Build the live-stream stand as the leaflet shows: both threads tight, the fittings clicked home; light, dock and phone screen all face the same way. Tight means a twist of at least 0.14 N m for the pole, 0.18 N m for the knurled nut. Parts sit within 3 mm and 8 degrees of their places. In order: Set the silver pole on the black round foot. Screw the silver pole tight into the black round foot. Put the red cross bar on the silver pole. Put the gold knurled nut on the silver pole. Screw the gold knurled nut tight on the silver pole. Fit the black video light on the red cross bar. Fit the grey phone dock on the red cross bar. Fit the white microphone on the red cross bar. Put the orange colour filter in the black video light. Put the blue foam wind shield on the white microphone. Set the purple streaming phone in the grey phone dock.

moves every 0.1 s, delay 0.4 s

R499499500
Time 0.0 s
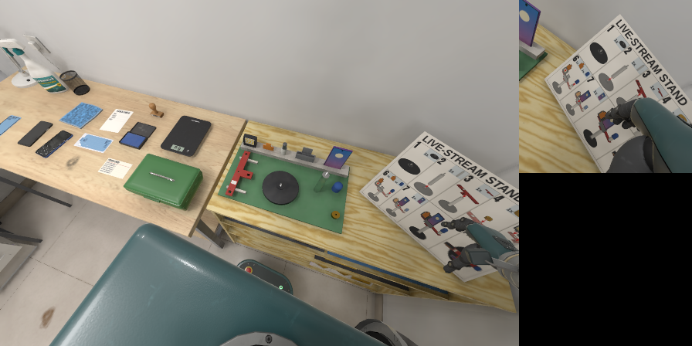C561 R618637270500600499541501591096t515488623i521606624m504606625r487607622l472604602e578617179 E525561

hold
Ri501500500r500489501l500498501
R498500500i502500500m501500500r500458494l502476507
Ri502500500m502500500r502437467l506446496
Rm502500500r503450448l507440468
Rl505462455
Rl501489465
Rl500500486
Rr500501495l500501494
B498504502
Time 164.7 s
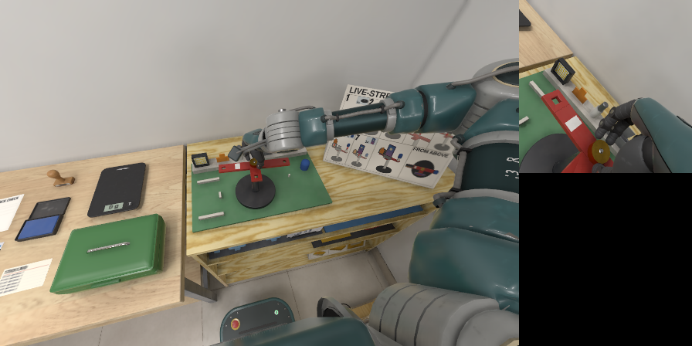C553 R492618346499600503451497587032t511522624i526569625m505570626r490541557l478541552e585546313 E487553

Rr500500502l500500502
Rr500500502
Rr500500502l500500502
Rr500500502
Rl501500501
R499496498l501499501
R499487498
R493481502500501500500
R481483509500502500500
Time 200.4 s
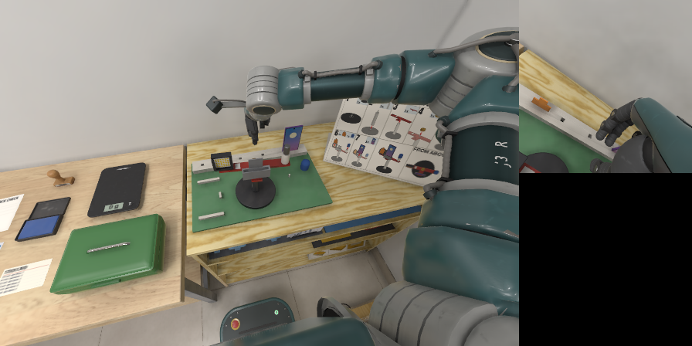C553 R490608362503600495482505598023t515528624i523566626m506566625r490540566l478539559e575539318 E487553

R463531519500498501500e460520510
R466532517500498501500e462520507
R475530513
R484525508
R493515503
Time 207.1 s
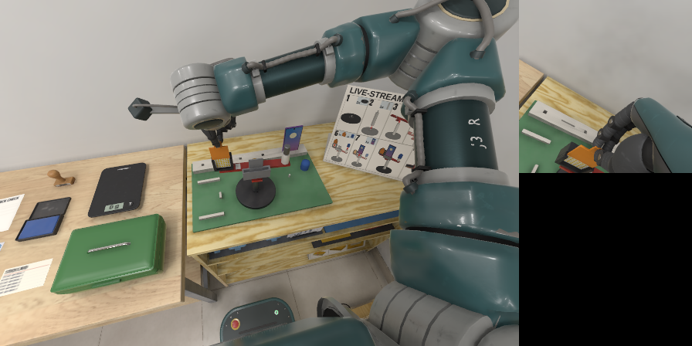C553 R469593341499600504490496599000t515540624i523553625m507554625r490542556l478542551e554529322 E487553

hold
hold
R499508498
R499517498e497506502
R500519498
R499515498
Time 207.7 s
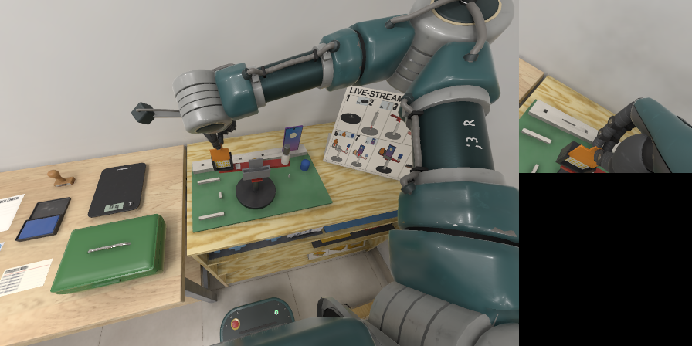C553 R469594341499600504490496599000t515540624i523553625m507554625r490542556l478542551e554530323 E487553

R500512498
R499508499
R499504499t503515494r500501499
hold
hold
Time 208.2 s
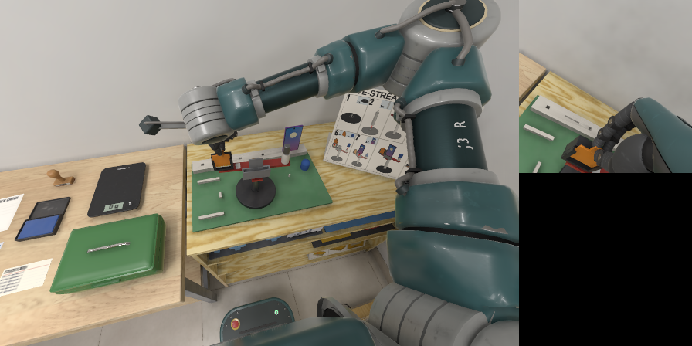C553 R469601341499600504490496599000t515540624i523553625m507554625r490542556l478542551e553532324 E487553

Rt502508497i499495498m499496498
Rt499500500i500501500m500500501
Rt500499500m500501500r500499500
Rt500499500i500502500m500502500
Rt500498500i500502500m500502499
Rt500498500i500503500m500503500
Rt500493500i500508500m500507500r500499502l500499501
Rr500499506l501498505
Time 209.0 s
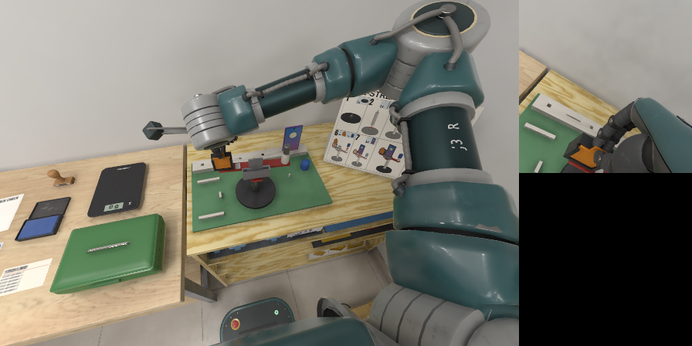C553 R469603341499600504490496599001t515539624i524554625m507555626r490543556l478542551e553534324 E487553

Rr500499505l500499504
Ri500502500l500499503
Rr500500502l500500502
Rr500500502
Rr500500502l501500502
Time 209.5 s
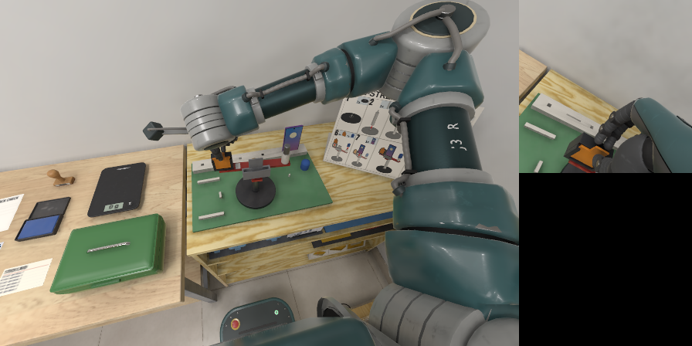C553 R469603341499600504490496599014t515533624i523561625m507562625r490541558l478540553e553534324 E487553

Rr500500502
Rr500500502l500500502
R499494498t500494500i500506500m500506500r500500502
R500483499t500488500i500512500m500512500r500500502
R506474503t500486500i500514500m500514500l501499501
R517470510500499499500
R530476518499497499500e538493486
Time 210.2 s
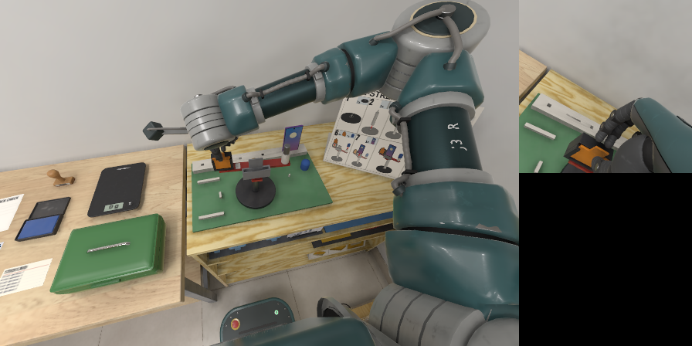C553 R469603341499600504490496599018t515531624i523563625m507563625r490540565l478540559e553534324 E487553

R540488523499496500500e547502484
R545500526499495500500e549512483
R545509526500495500500e546517482
R543514526500495500500
R542517524499495499500
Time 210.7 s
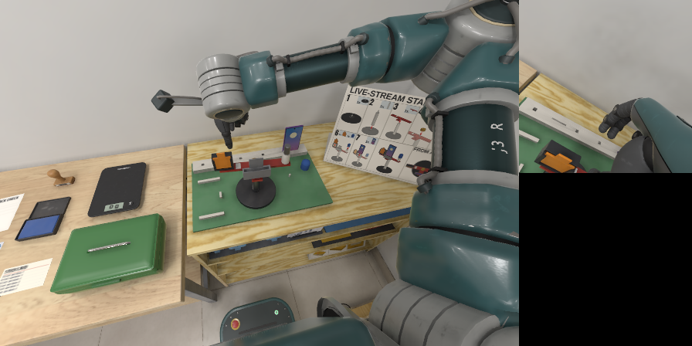C553 R479591347500600503487496599047t515516624i524578625m507578625r490540566l479539560e563530320 E487553

R543521522499495499500
R542524522500495500500
R541526521500495500500e525518482
R540528519500496500500e521514483
R539531517500496500500
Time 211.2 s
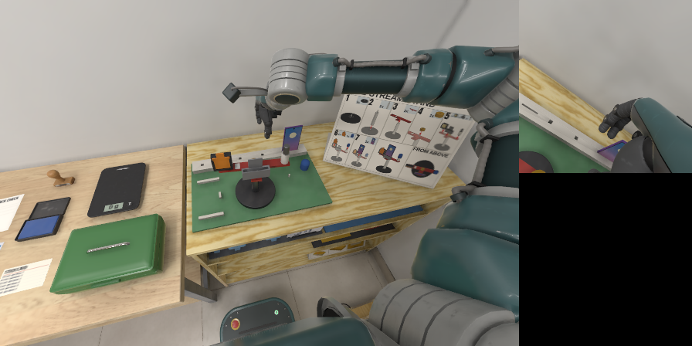C553 R502598361500600502478498597047t515516624i524578625m507578625r490540566l479539560e585538311 E487553

R538534515500495499500
R536537512499495499500
R533540509499495500500
R528542505500496500500
R523543500500496500500e503511497
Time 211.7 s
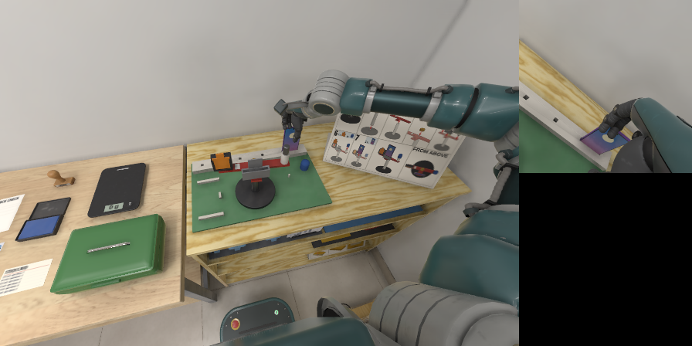C553 R524614372499600501469499595047t515516624i524578625m507578625r490540566l479539560e598547302 E487553

R516538496500497500500
R510529494
R505519494
hold
hold
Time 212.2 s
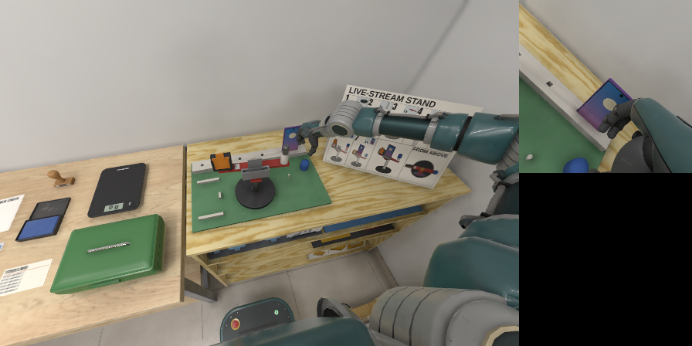C553 R539636376500600499461501592047t515516624i524578625m507578625r490540566l479539560e602555298 E487553

R499499498
hold
R499504498
R499513499
R499520499500500499500
R499521499
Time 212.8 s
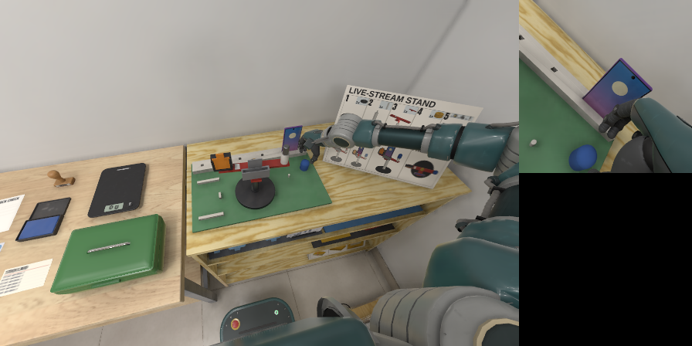C553 R542643375500600499461500592047t515516624i524578625m507578625r490540566l479539560e602558297 E487553

R498519498
R499516498
R500510499
hold
hold
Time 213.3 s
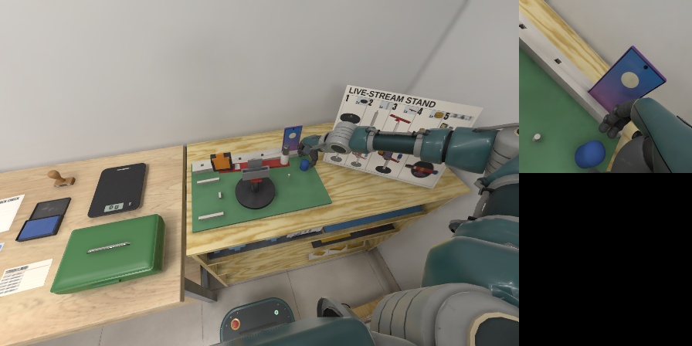C553 R542650375501600499461501592047t515516624i524578625m507578625r490540566l479539560e601561299 E487553

R498499498
hold
hold
Rt500506500i500495500m500495500
Ri500489500m500489500
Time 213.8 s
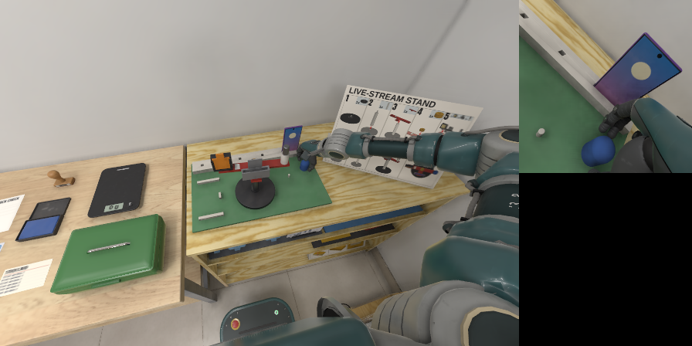C553 R542655374501600499461501592047t515516624i524578625m507578625r490540566l479539560e600563300 E487553

hold
Rt500504500i500495500m500495500
Rt500503500i500498500m500498500
Rt500503500
Ri500498500
Rt501508499i500495499m500496499r500500498l500501498
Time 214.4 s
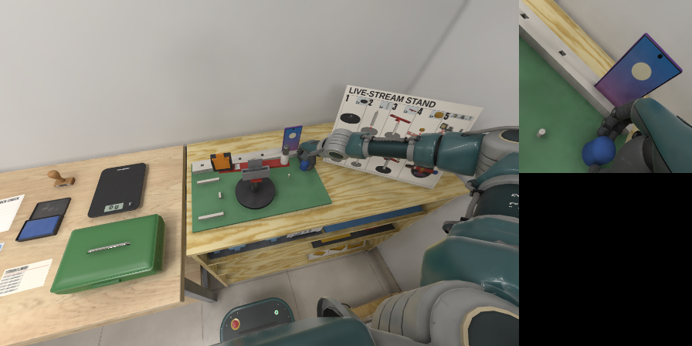C553 R542655374501600499461501592033t515521624i524569625m507569625r490540566l479539560e600563300 E487553

Rt501511497i499494498m500494498r500500497l500500497
Rt501508498i499496499m500496499
R499492499i499496499r500500497l501500497
R499480499r500500497
R499466497t500507499i500495499m499496499r500500497l501501498e507485493
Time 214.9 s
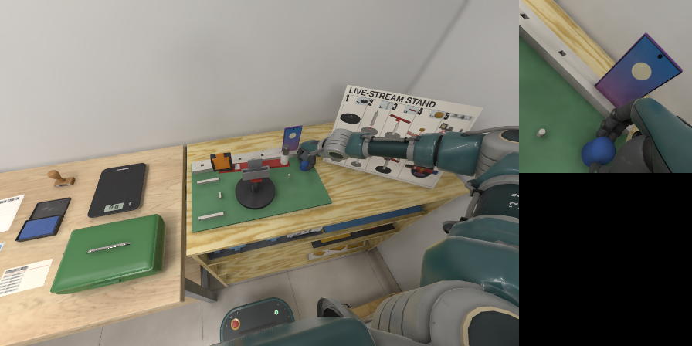C553 R542655374501600499461501592028t515524624i524567625m507567625r490540566l479539559e600563300 E487553

R497455496r500500497l500500498
R494450494
R492449492r500501497l500500498
R490450489t501505499l500501498
R488451487t501504500i499497500m501498500r499501499l500501499
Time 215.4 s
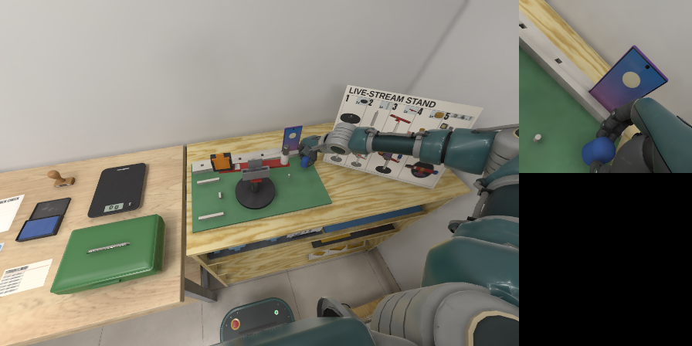C553 R542647374501600500461501592025t515526624i523566625m506565625r490540561l479539555e601560298 E487553

R485452484t500502500i500498500m501499500r499501500e503486493
R481454482r500501502l500500502
R478456479t500501500i500499500m499500500r500500503
R475459476r500499503l500500503
R473465473r500499503
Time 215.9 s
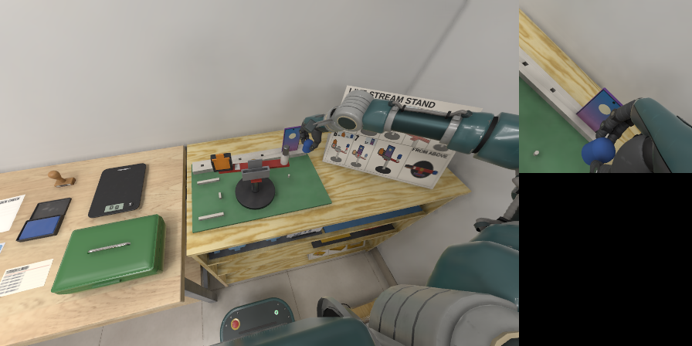C553 R538621370501600500461500592023t515526624i524565625m506564625r490541558l479540552e606554292 E487553

R470471471m501500500l501499502
R471481472t500501500r500500502l501499502
R474493475
R482501482r500500501
R491501491r500500501l500500501e497494502
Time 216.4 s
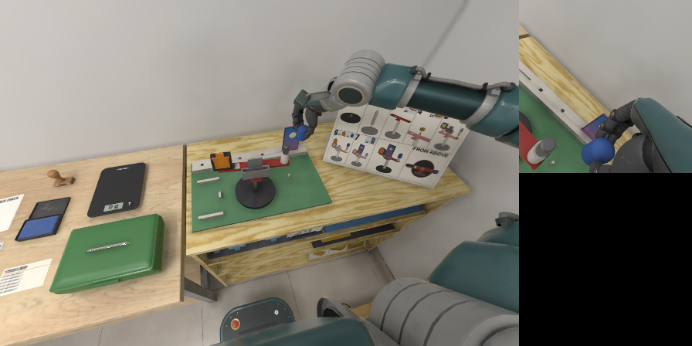C553 R526598359501600500461500592025t515525625i524565626m506565625r490541561l478540555e606546292 E487553

R498500497499499500500e500497499
hold
hold
hold
R498503501499500499500
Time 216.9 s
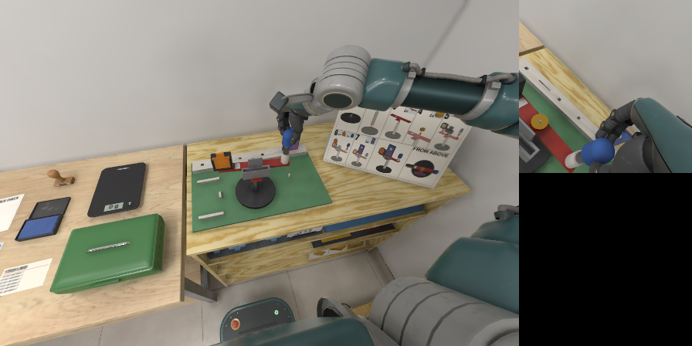C553 R516594349501600500461501592025t515525625i524565626m507565625r490541564l479539557e603542295 E487553

R497507503498500499500
R498508502
R499507500499500500500
R500506498
R500505498
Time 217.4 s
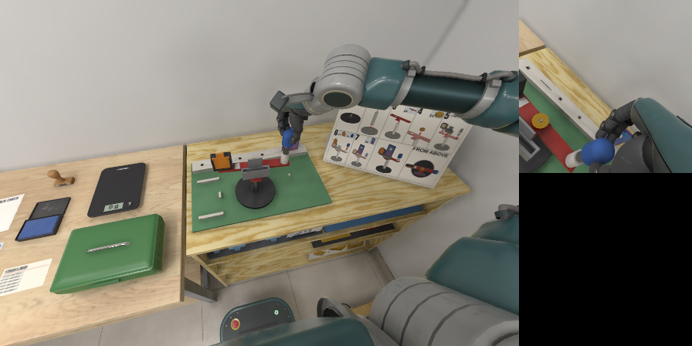C553 R516594349501600498460502592026t514524625i524565626m507565625r490541564l479539558e602542295 E487553

R499503499
hold
hold
hold
R499504498t502512497i499495498m499496499
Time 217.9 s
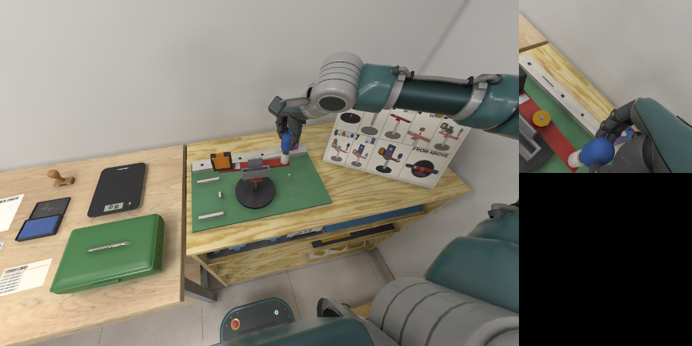C553 R516598350502600496460504592027t514524625i524566626m507565625r490541564l479539558e601543296 E487553

R499508498t503526492i498488496m499490496r500500498l500500498
R499509499t505539484i497481493m499483493r500500497
R499508499t505540482i497478492m499481491l501501498
R499508499t506541481i497477491m499481491r500500497l501501498
R498509499l501501498
R498509499r500500497l500500498
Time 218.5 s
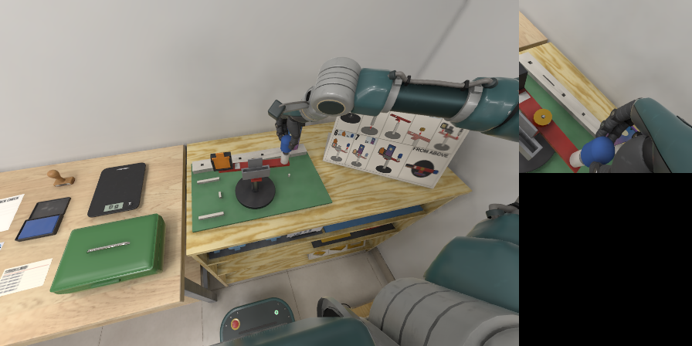C553 R516600350502600496460504591025t515526624i524566625m506565625r490541564l479539558e601544297 E487553

R498509499t506540482i496478492l500500498
R499510498t506539483m500484493r500501497l500500498
R499512498t506538484i496480493l500501498
R499512498t505537484i497481493
Rt505536485r499501499l500501499
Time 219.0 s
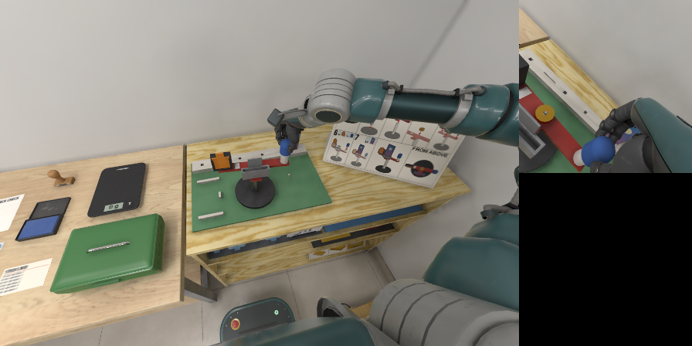C553 R515604350501600496460504592022t514526624i525565625m505563625r490541559l479540554e601545298 E487553

hold
Rt506537485r499502499
R499510498t506538484m501484493
R499507498
R498504498
R498500498
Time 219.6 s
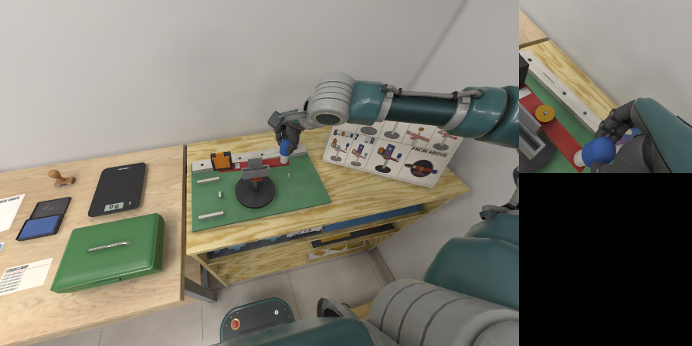C553 R515605351501600498460503592022t513526624i525564625m505562624r490542556l478542551e601546298 E487553

R498497497
R498497497
Rt505537485
hold
Rt504535486i496482494m499484493
Rt503527491i496487496m499488495
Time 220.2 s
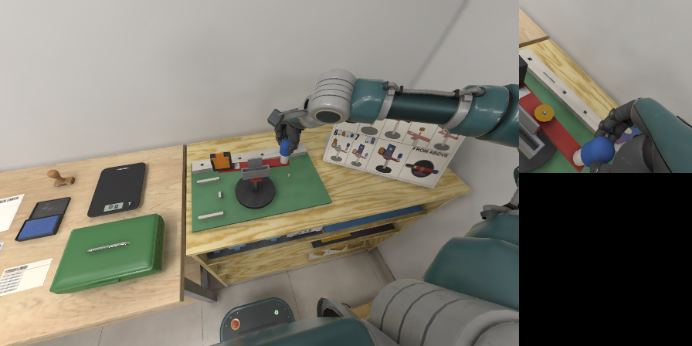C553 R516604350502600496460504592023t514526624i526564625m506563625r490543556l478542551e601545297 E487553

Rt501510498i499495499m500496498
Rt500499500i501500500m501500500
Rt501499500i501501500m501501500
Rt500499500i500502500m500502500
Rt501499500i500502500m500502500
Rt501496500i500505500m500506500r500499501l500499501
Rt501492500i499509500m500512500
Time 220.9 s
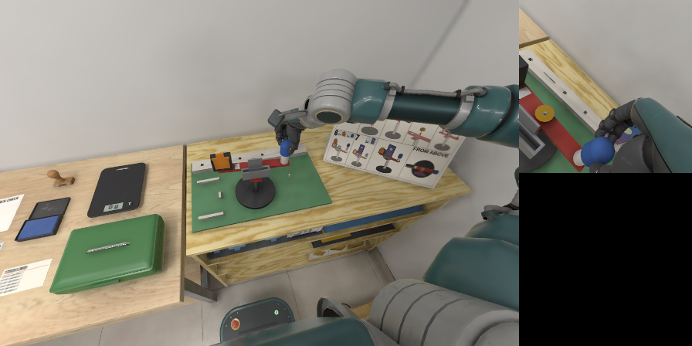C553 R516604350501600496460504592026t514524625i526566626m506564625r490543556l478542551e601545297 E487553

Rt500494500r500498506l501498505
Rt500497500i498504500m500505500r500499504l501499504
Rr500499503l501498504
Rt500501500r501498504l501499503
Rm500499500
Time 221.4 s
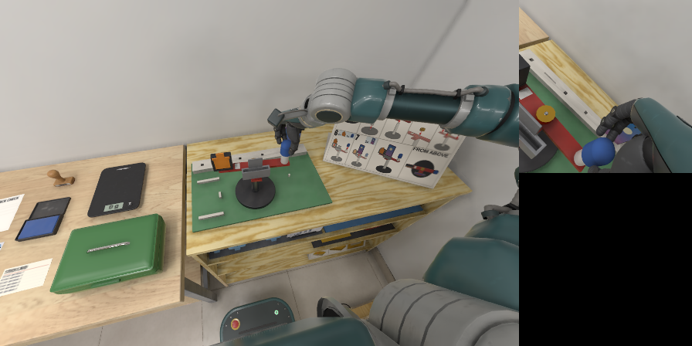C553 R516604350502600496460504591041t515518625i525574626m506574626r490542557l478541552e601545297 E487553

Rr500499503
Rl500500501
Rr500501501l500500501
Rr500501501
R499498499t500503500i500497500m500497500r500501501l500501501
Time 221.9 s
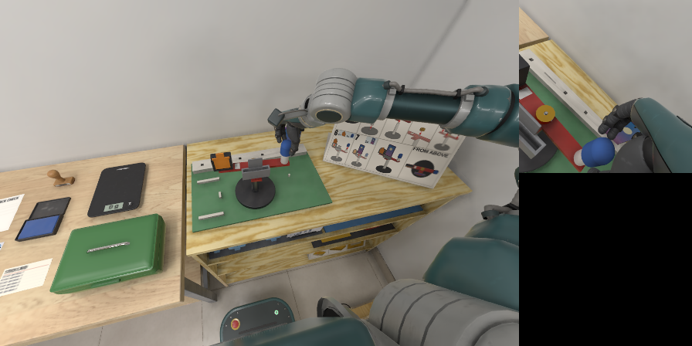C553 R516604350502600496460504591044t515517625i524576626m506576625r491539564l479538558e601545297 E487553

R499489499t500505500i500494500m500495500e500494498
R499480499t500505500m500495500
R499475500t500505500i500495500m500495500
R501476504t500504499i500497499m500498499
R505488519500502500500t501516496i499491498m500492497r500500498l500500498
R509504534501504500500t500503500i500498500m500498500r499500500l501500500
R511517543501505500500t501510498i500495499m500495499r500500499l500500499e493503510
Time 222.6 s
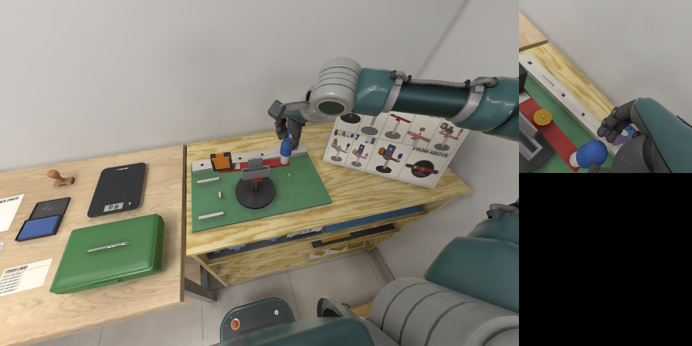C553 R516598350502600496460504592034t515522625i524570626m506571625r490540566l479539560e601543297 E487553

R512522545501506500500t499493502i501504501m500503502r500500501l500500501e491504512
R513525544502506500500e490507513
R512527543502506500500r500500501e489510514
R512527543502506500500t500497500m500501500e486509516
R511526542502505501500e484509517
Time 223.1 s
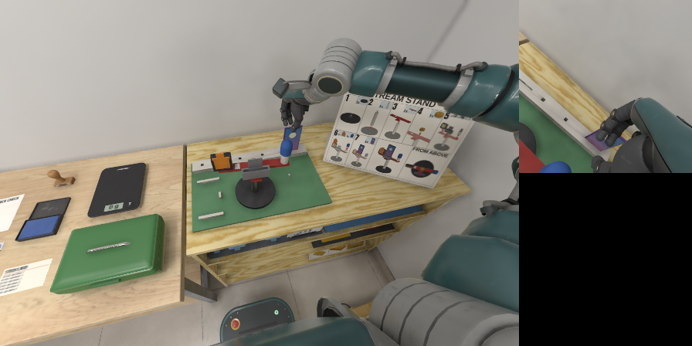C553 R520599366501600497465504594016t516533623i523563624m506565624r490540565l479539559e599543299 E487553

R510521536502504500500e485509515
R508516528502503500500e487507512
R504507515
R501501504
hold
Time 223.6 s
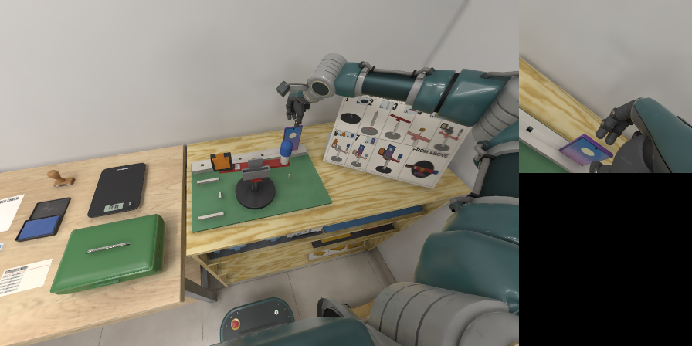C553 R526613389500600498475502597028t515525624i524568625m506568625r490540566l478539560e592546307 E487553

hold
R499511499
R499522499
R499527498
R499526498
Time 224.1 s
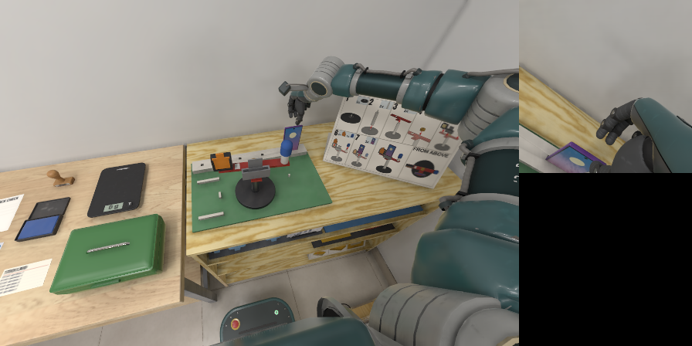C553 R528615395500600499477501597028t515525624i524568625m506568625r490540566l478539560e588548310 E487553

R500522498500501500500
R499516498
R499508498
hold
hold
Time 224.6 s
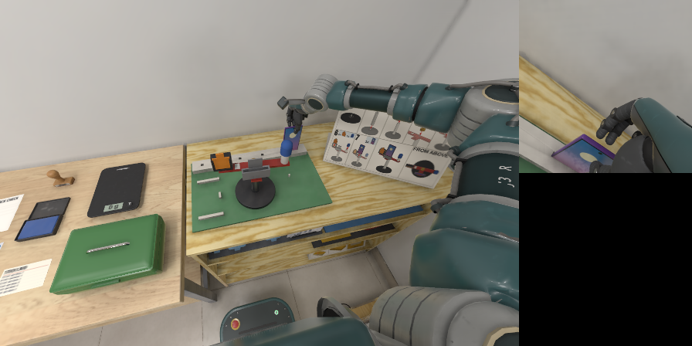C553 R528627395500600499477501597028t515525624i524568625m506568625r490540566l478539560e587552312 E487553

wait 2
Rt500503500i500497500m500497500
Rt500505500i500495500m500495500
Ri500495500m500495500
Rt500504500i500495500m500495500
Rt500503500i500495500m500495500
Rt500503500i500494500m500495500
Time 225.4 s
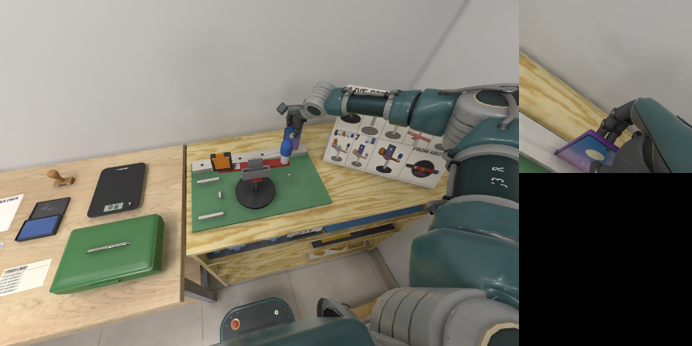C553 R528631395500600499477501597027t515526624i524567625m506568625r490540566l478539560e587554312 E487553

Rt500504500i500494500m500495500
Rt500504500i500494500m500495500
Rt500504500i499494500m500495500
Rt500499500i499499500m500495500
Rt501505498i499496498m500498498
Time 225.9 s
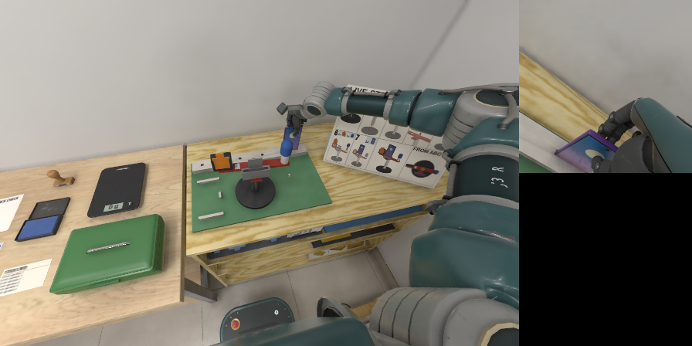C553 R528630395500600499477501597012t515532624i524559626m506559625r490540566l478539560e587554312 E487553

Rt502515495i498493497m500495497r500500498l501500498
Rt502523491i498490496m499492495r500500497
Rt502523491i497489495m499491495r500500497l501500497
R499497499i497488495m499490495r500500497
R499488499r500500497l501500498
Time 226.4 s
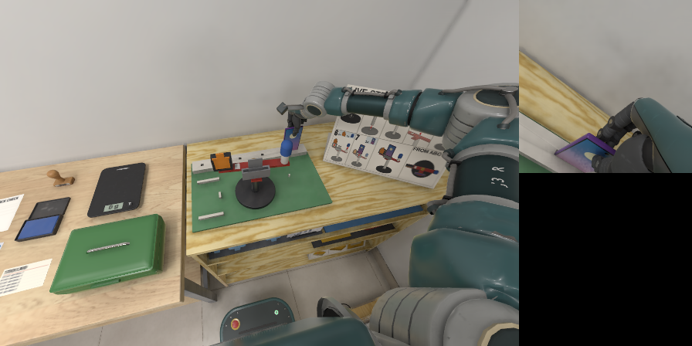C553 R528630395500600499477501597006t515533624i524554626m506554626r490540566l478539560e587554312 E487553

R498477498r500500497l500500498e502491498
R494465492r500500497l500500498e503483496
R489456487
R486451482r500501497l500501498
R484450479500501500500
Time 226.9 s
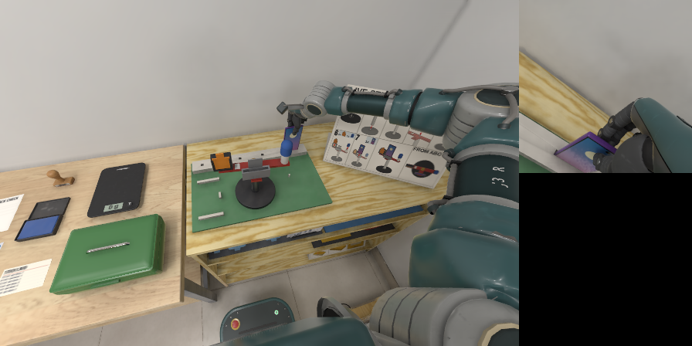C553 R528629395500600499477501597003t515536624i523553626m506554625r490540562l479539556e587554312 E487553

R483451476
R483452473t502521492r499501499l500501498e502480493
R482454470
R481456467499501499500
R481459465r500502499
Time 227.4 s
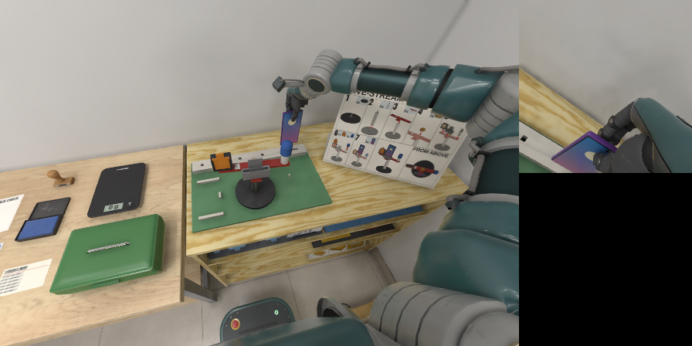C553 R523607388500600500478500598003t515536624i523553626m506554625r490541558l479540553e590545308 E487553

R480462462
R479465459
R479469456500501500500e497481494
R478474454e495480495
R477479451e493482497
